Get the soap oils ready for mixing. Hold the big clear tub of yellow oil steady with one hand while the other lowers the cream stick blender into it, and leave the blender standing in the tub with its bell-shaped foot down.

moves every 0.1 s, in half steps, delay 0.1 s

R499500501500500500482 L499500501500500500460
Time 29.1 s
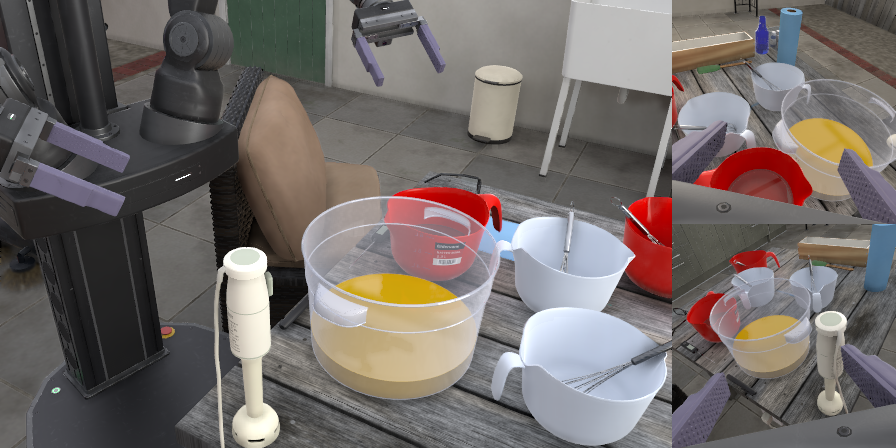C531 R438596426583552517523496403110e345520479 L536596534536551422407510464110e439520596

R501502499500502500500 L503502494500500500460
R504504499501504501500 L508508486501502501460
R511510497501506504500 L518518467503504503460
R521518493500512506500 L531530447504504504460
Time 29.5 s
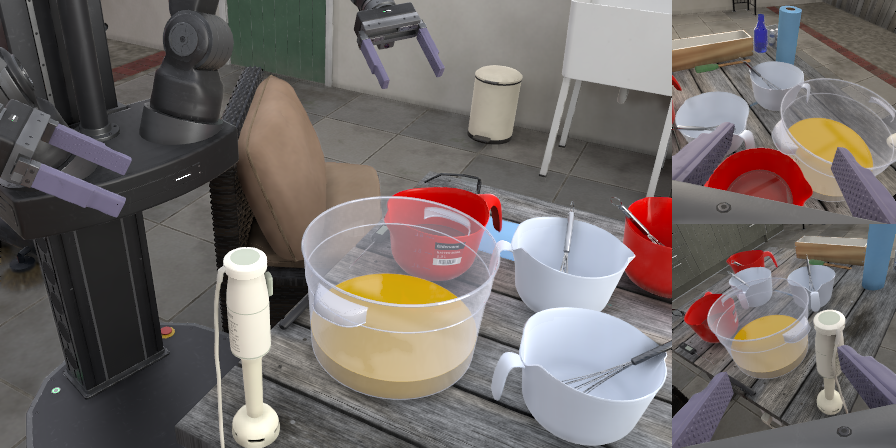C531 R439597426583553516521497402099e345520479 L538597531535552422407510465092e441520596

R528528488502516507500 L540542433506506508460
R532534487502520510500 L544546426506508508465
R538538487500524511500 L544548420507508507500
R538538487500524511500 L544550420507506507500
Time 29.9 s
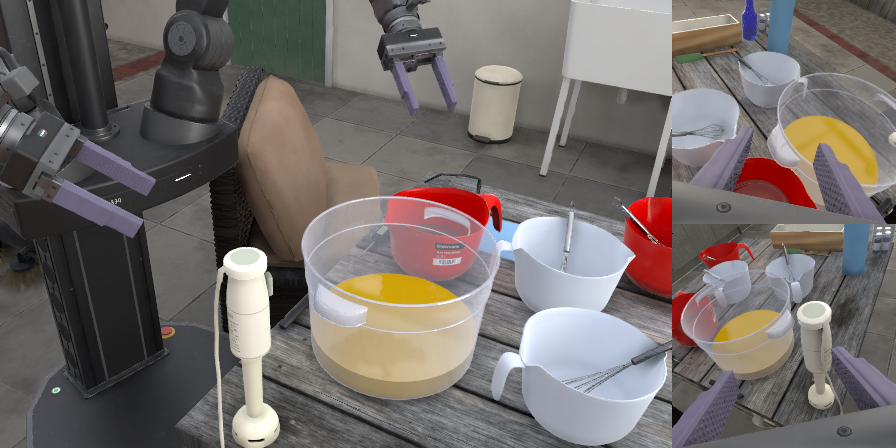C531 R445603423581558506508499400092e346520478 L547607516527557423404506471056e457521589

R536540485502524510500 L544550420507506507500
R536540485502526510500 L541550420507508507500
R535540487502526513500 L539552421507508507500
R532538487502524513500 L537554421506506506500
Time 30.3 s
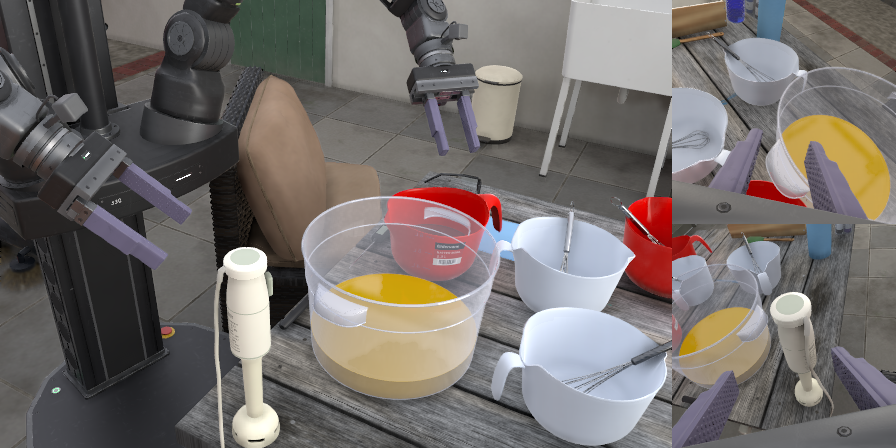C531 R454613420576565492489500401092e350520473 L556618498518563425403501477044e476527576

R529532487500520508500 L532552426506506506500
R525526491502518507500 L524550432506506506500
R517520494500514506500 L516540446504504504500
R510512496500508503500 L509526467503502503500
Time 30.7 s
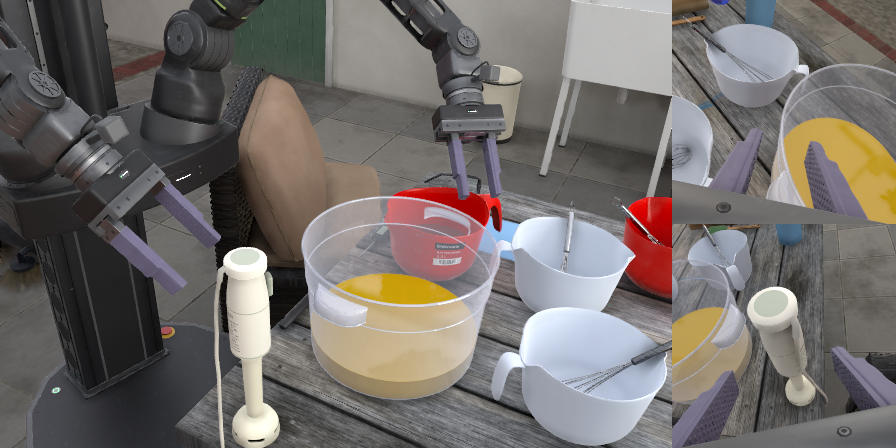C531 R461620417569570482474501403092e356522468 L563630482511567427402497483044e489537562

L503512486
R499500501 L499502496
hold
hold
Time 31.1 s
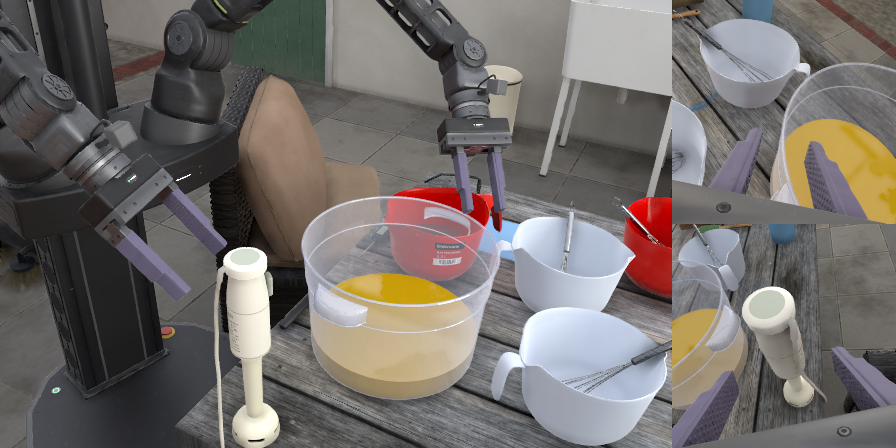C531 R462621417568571480472500404092e358522467 L564633478510568428402496483044e492541558

hold
hold
hold
R496498501 L497496503
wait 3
R504506499500502500500 L499504496
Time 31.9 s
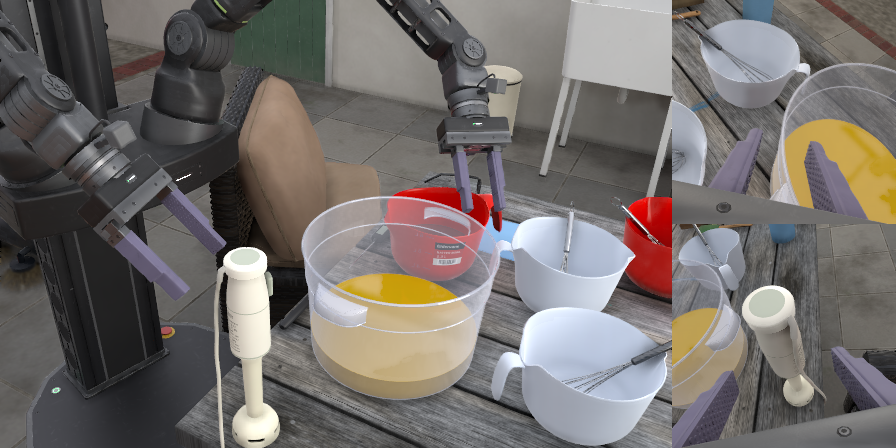C531 R462621417568571480472500404092e358522467 L564633479510568428402496483044e492541558

R511514497 L500510489
R525526494 L501520476
R538538489 L501528465
R548548485 L502536458
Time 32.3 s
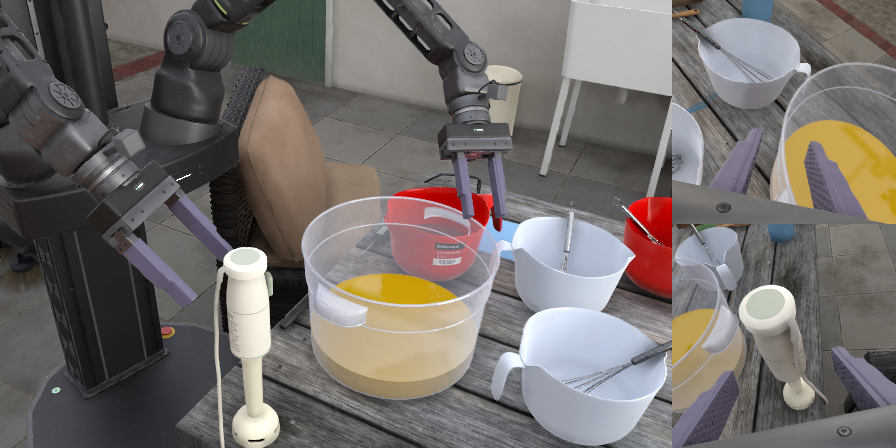C531 R465625416568571480471500404092e361523463 L564635476510568428402496483044e493543556

R551552485 L505540457
R542544488 L502534463
R534532491 L502526472
R523522494 L500516480
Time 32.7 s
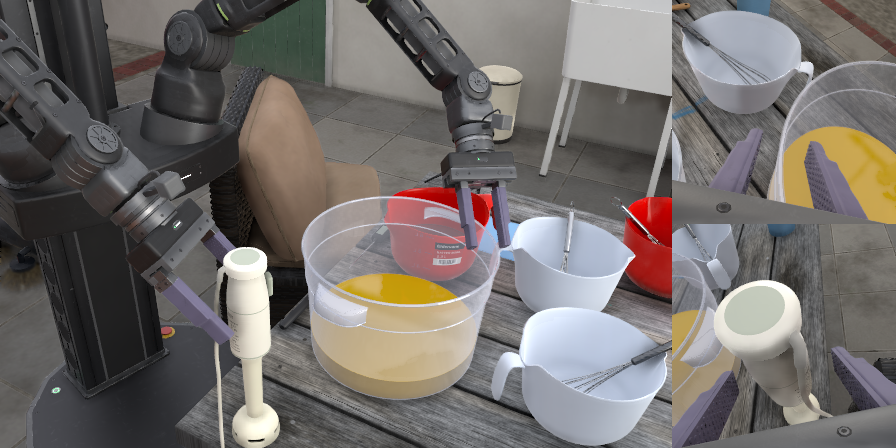C531 R476636413567571480471501404092e369532449 L565644466510568428401496483044e497550550

R513516496 L501510487
R507506498 L500504494
hold
hold
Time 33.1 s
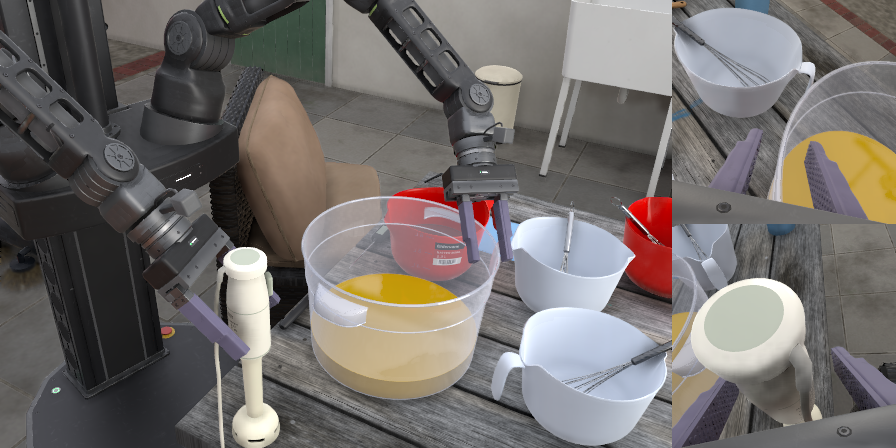C531 R480640411568571480471500404092e371537445 L565647463510568428402496483044e498553548

R496498501500500500460 L499498501500500500460
R496498501500500500460 L499498501500500500460
R499498501500500500460 L499498501500500500460
hold
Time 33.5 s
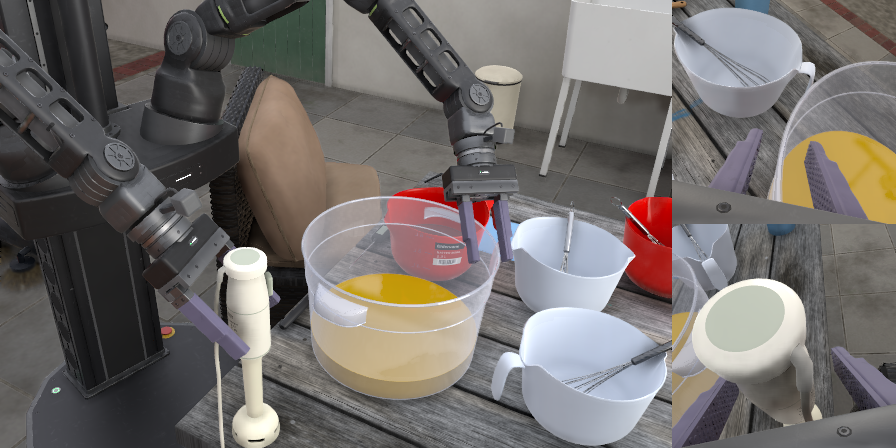C531 R479640411568571480471500404089e371536445 L565647463510568428402496483044e498553548

R499500501500500500460
R499500501500500500460 L499498501500500500463
R499498501500500500460
R497498500500500500460
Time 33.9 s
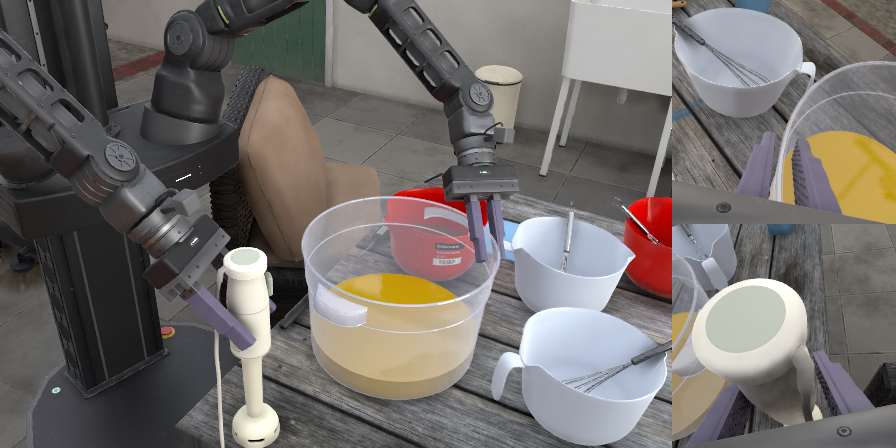C531 R480640412568571480471501404054e372536445 L565647463510568428402496483014e498553548

R497498500499500499490
R497498500499500499490
R499498501500500500490
hold
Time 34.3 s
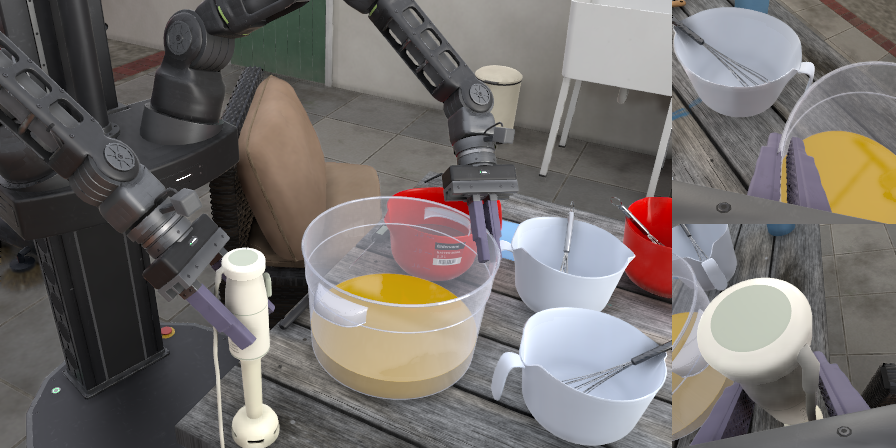C531 R479640411568571480471500404053e371537444 L565647463509568428402496483008e498553548

hold
hold
hold
hold
R499486501
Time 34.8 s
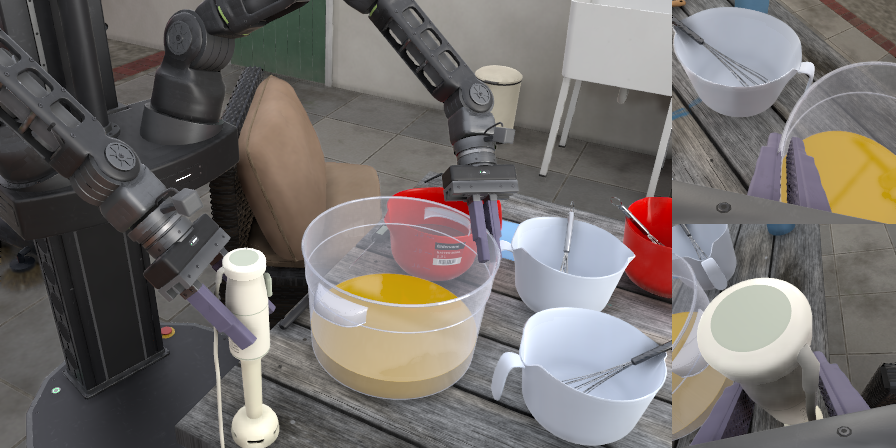C531 R480640411567571480471500404053e372536445 L565647463509568428402495483008e498553548

R499470501
R501440501499498499500
R500412503e523442583
R501394504
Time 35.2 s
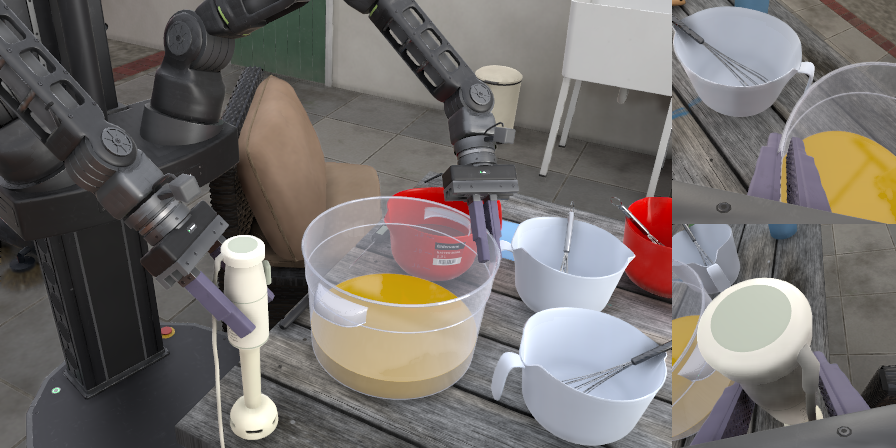C531 R480632412568571481472501404053e374531451 L565647463509568428402495483008e498553548

R501390504499498499500
R506384506
R509382508499498499500
R517382517499498499500
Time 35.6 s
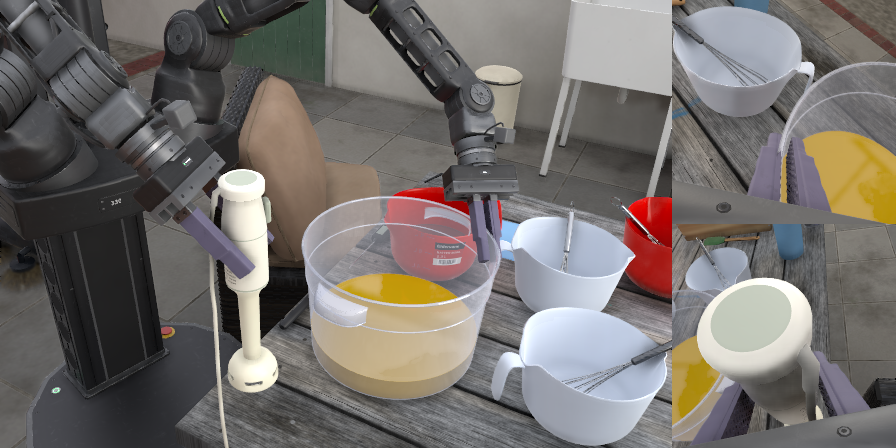C531 R480610413568571482474501404053e374521468 L565647463509568428402495483008e498553548

R524386521499498499500
R533398529497498497500
R542414537497498497500
R539438537
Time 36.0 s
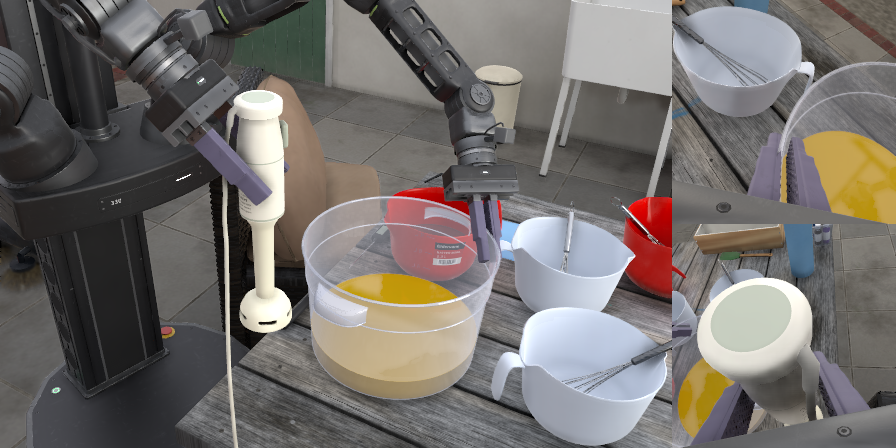C531 R486588418568572483476500403053e371519475 L565647463509568428402495483008e498553548

R530462529
R514480517
hold
hold
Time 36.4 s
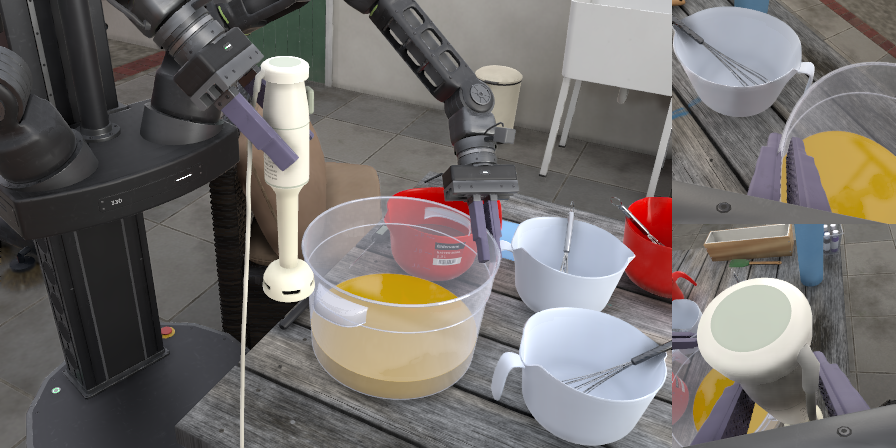C531 R492582424568571483476500403053e374518478 L565647463509568428402495483008e498553548

R497492500
hold
R503492508
R510494518
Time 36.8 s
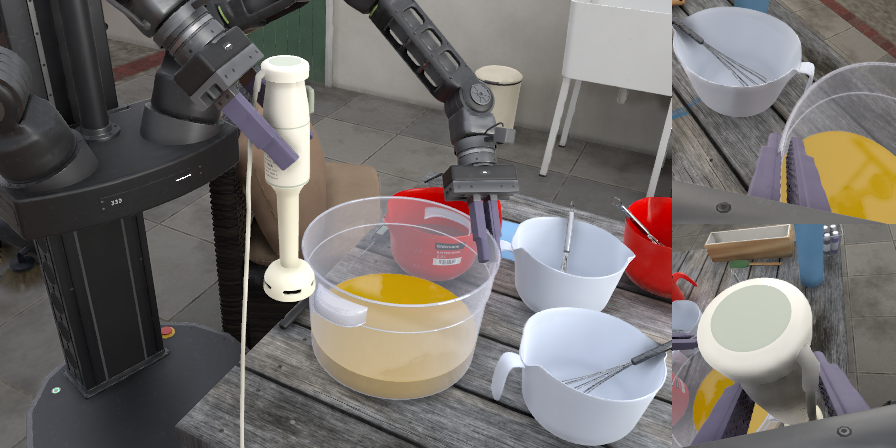C531 R492582423568571483476500403053e374518477 L565647463509568428402495483008e498553548

R529492536500498500500
R548492554
R561494570499498499500
R569496578499496499500
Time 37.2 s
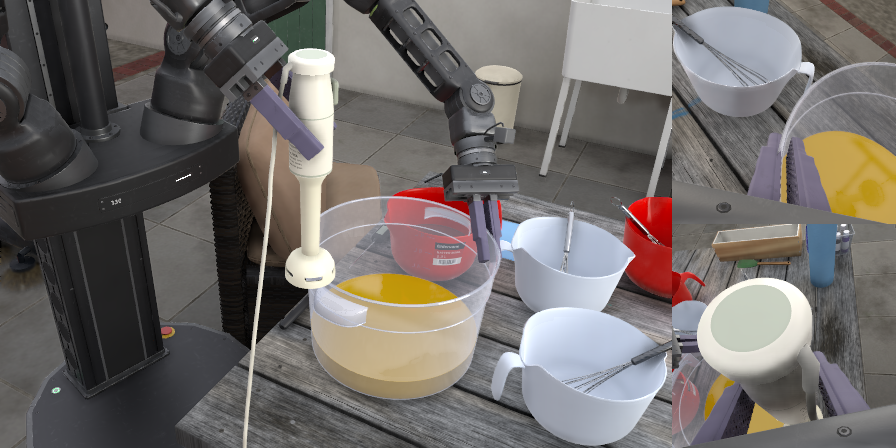C531 R501582432568571484477500403053e378518480 L565647463509568428402495483008e498553548

R569508578
R568522576501498499500e564514543
R561540570500496497500e565518545
R551560557499496499500
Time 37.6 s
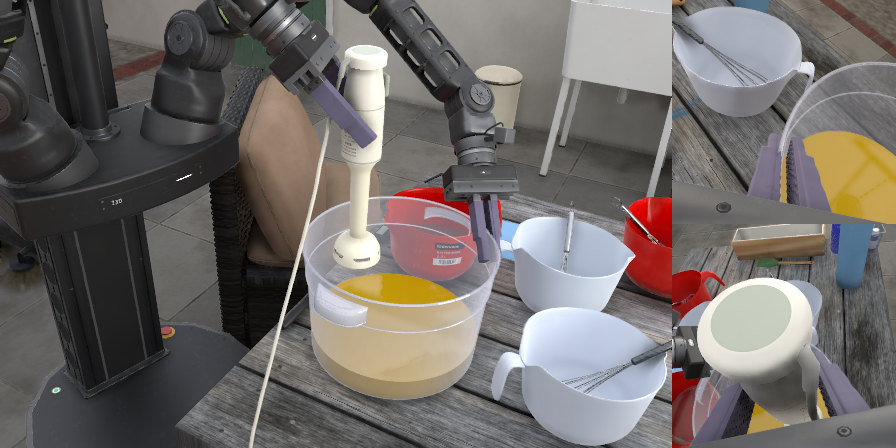C531 R517587449569571486479501402053e391520488 L565647463509568428402495483008e498553548

R538578545
R525590532500498500500
R513596521
R504600510500498500500
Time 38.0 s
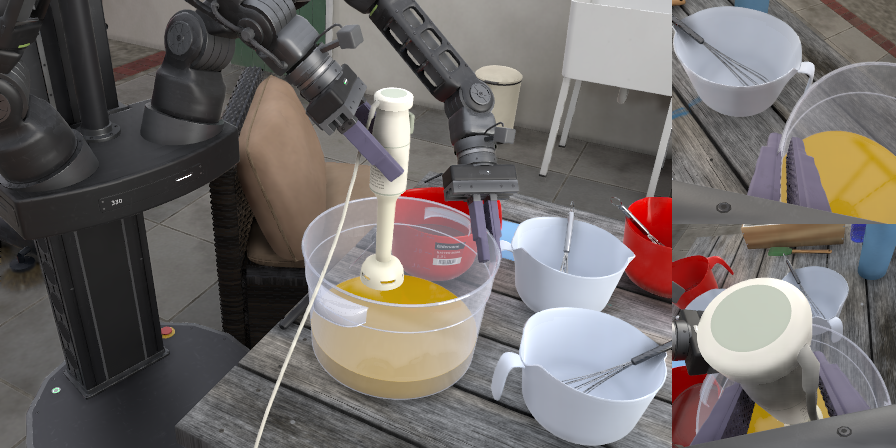C531 R527606459569571487481500402053e403525492 L565647463509568428402495483008e498552548

R499598504
R494596500
R493580499
R491560497
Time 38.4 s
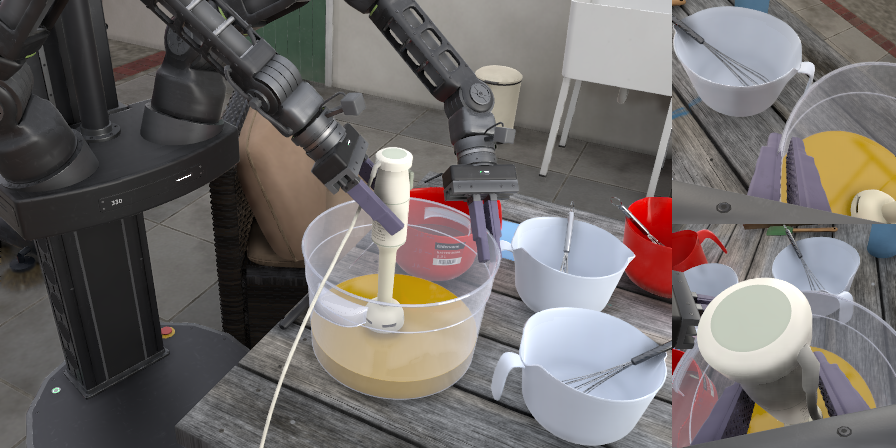C531 R528629460569571487482500402053e411532486 L565647463509568428402495483008e498552548

R494538497
R493526499
R494512500
hold
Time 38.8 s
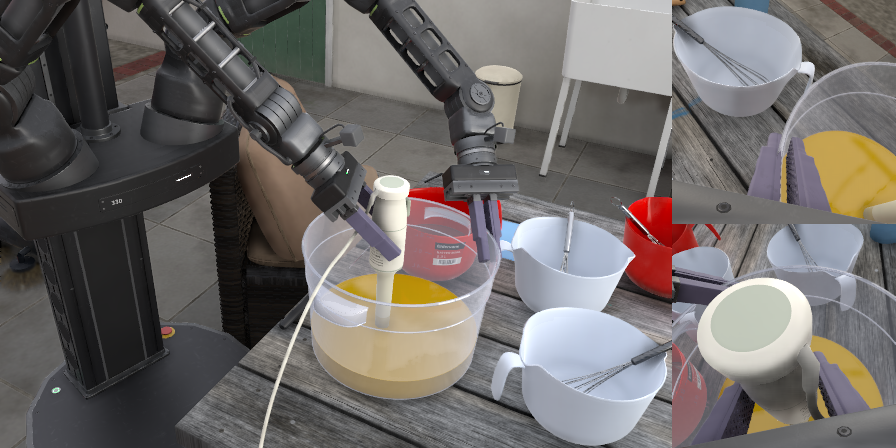C531 R528639460569571487482500402053e415536481 L565647463509568428402495483008e498552548

hold
R497500500500500500517
hold
hold
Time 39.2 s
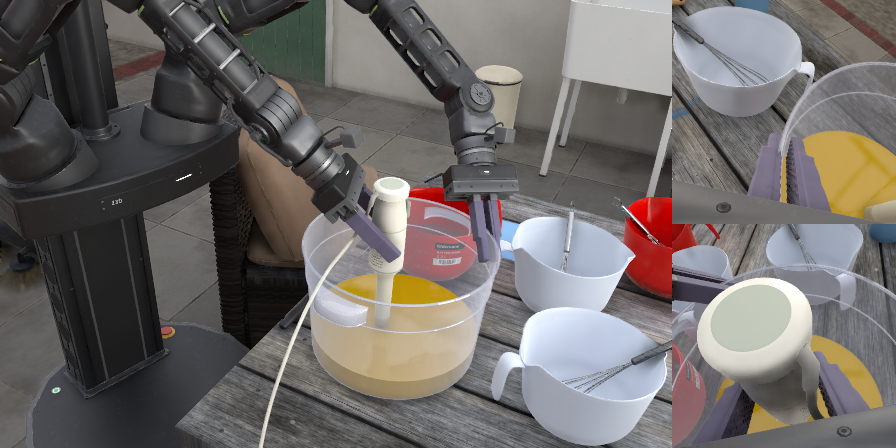C531 R528639460569571487482500402053e416536481 L565647463509568428402495483008e498553548

hold
hold
hold
R494498500 L499498501500500497540
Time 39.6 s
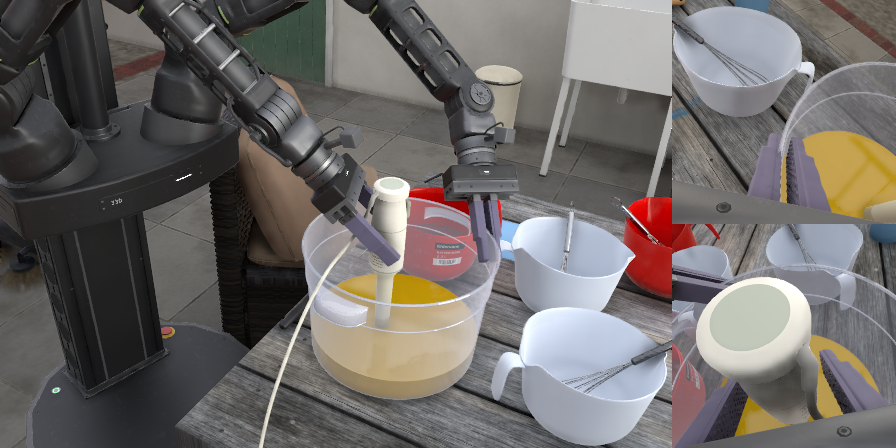C531 R528639460569571487482500402070e416536481 L565647463509568428402495483008e498553548

R490492502 L499498501500500497540
R480482503 L499498501500500497540
R466466506 L499498501500500497540
R453452508 L499498501500500497540
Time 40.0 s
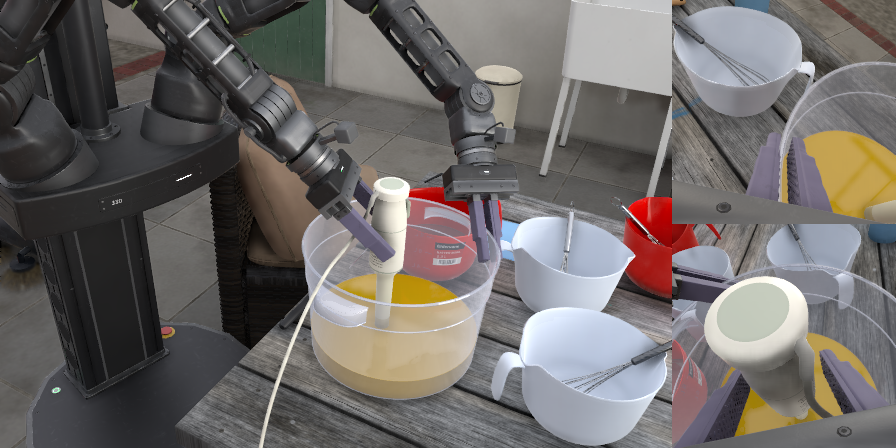C531 R525636460569571487482500402070e414535481 L566647463509568428402495483014e498553548

R441440510 L494490506500500497540
R434436511500500500540 L493482516499500499540
R438440510 L494468530500500500540
R449450509 L492456543500500500540
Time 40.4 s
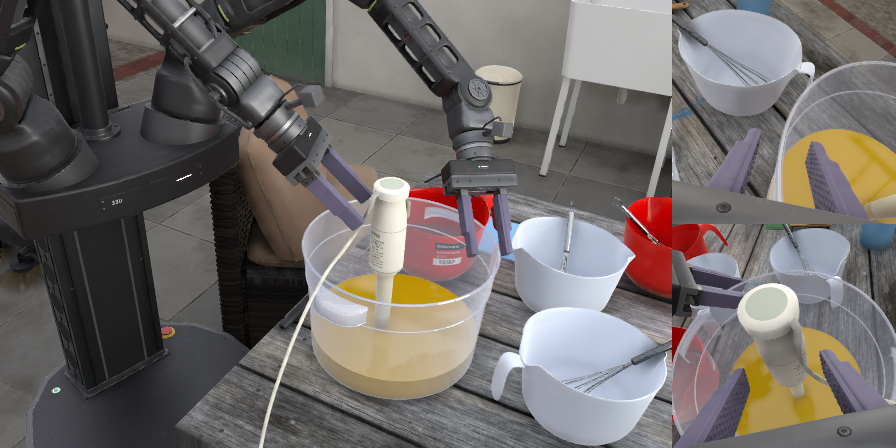C531 R512623463570570487482500402071e400525485 L565645466510568427402496483050e498551550

R463466506 L490446554500502500540
R477480503 L488442561500502500540
R490490502 L490446554500500500537
L491456544
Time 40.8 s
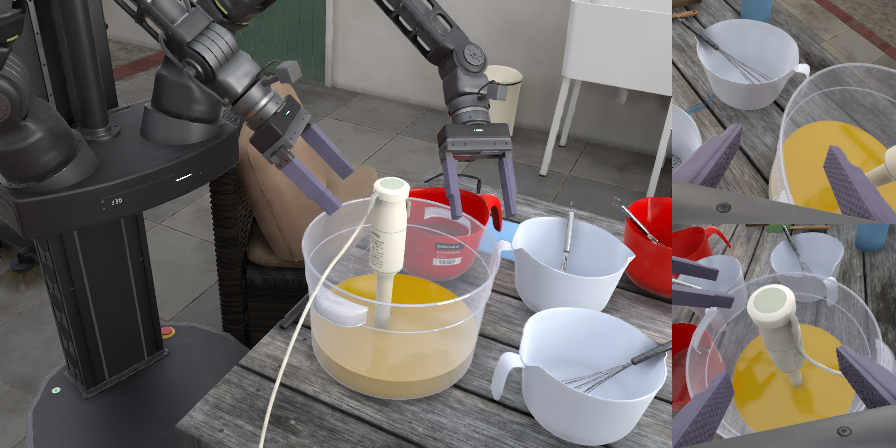C531 R506617464570571487482500402106e391520489 L564633478510568427402496483086e493542557

L492470531
L496480518
L496490507
R496498499 L496496501
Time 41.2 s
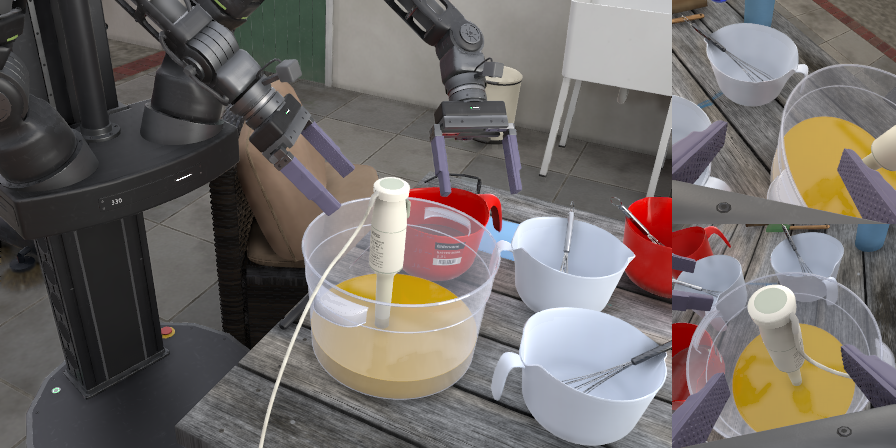C531 R506617464569571487482500402110e391520489 L563627484510568427402496483110e489537562

hold
hold
hold
hold
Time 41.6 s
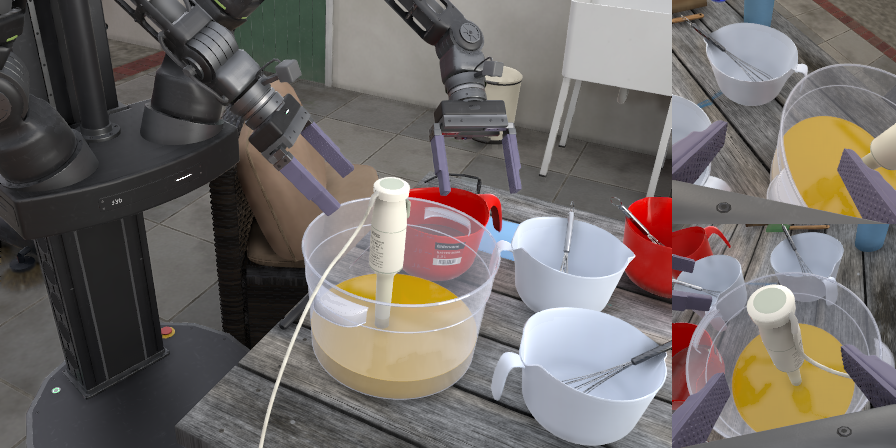C531 R506617464569571487482500402110e391520489 L563627484510568427402496483110e489537562

hold
L496496499
R497496497
hold
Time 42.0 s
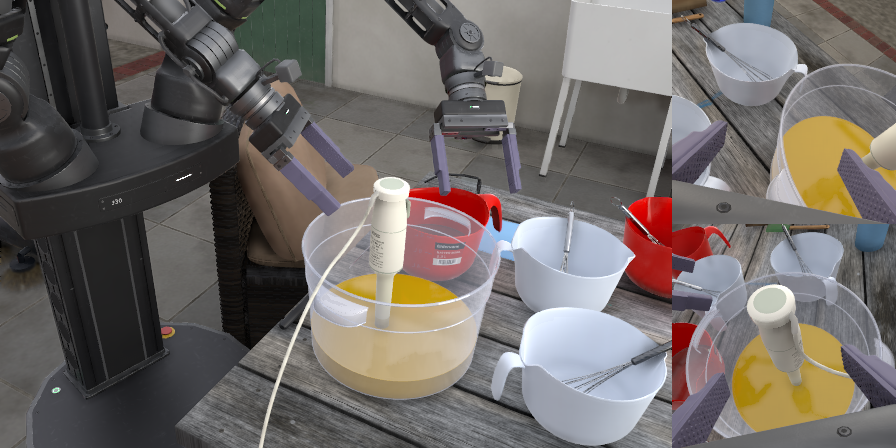C531 R506617464569571487482500402110e391520489 L563627484510568427402496483110e489537562

R497498500
hold
hold
hold
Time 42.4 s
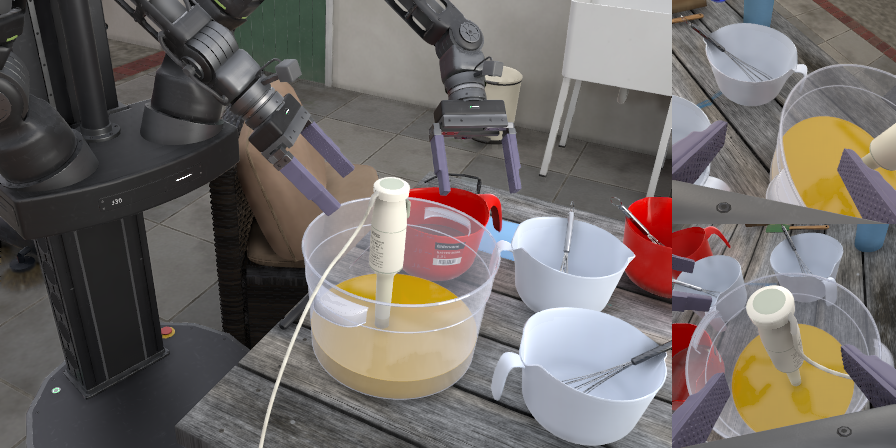C531 R506617464569571487482500402110e391520489 L563627484510568427402496483110e489537562

hold
hold
hold
hold
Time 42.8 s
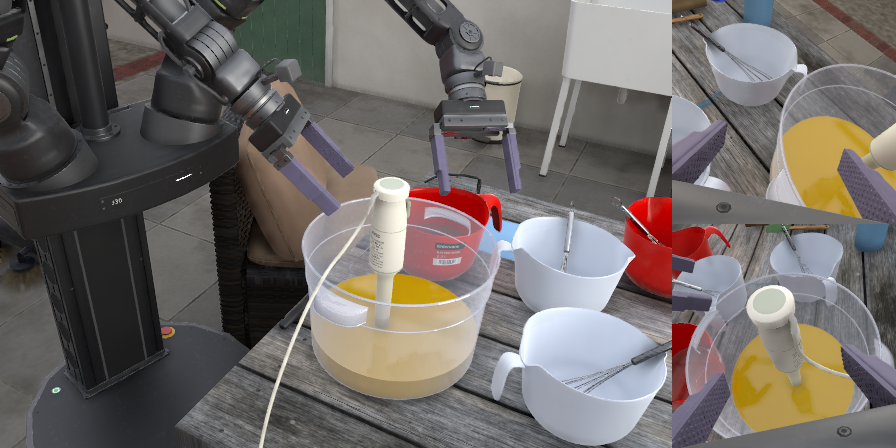C531 R506617464569571487482500402110e391520489 L563627484510568427402496483110e489537562

hold
hold
hold
hold
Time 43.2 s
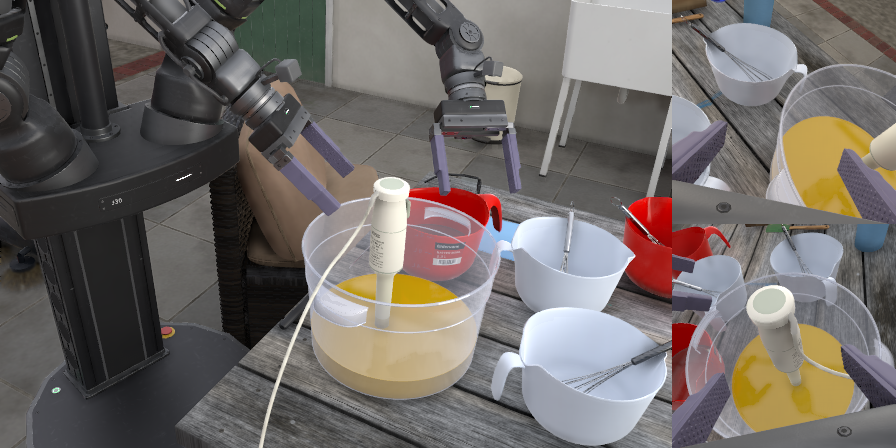C531 R506617464569571487482500402110e391520489 L563627484510568427402496483110e489537562

hold
hold
hold
hold
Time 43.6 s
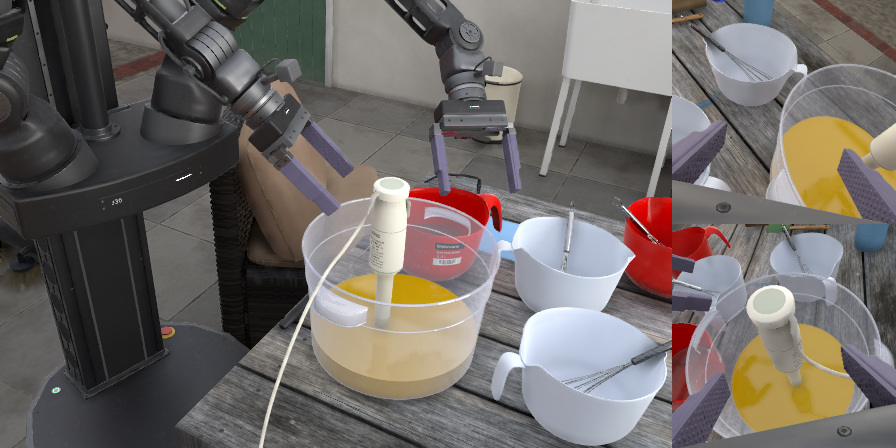C531 R506617464569571487482500402110e391520489 L563627484510568427402496483110e489537562

done
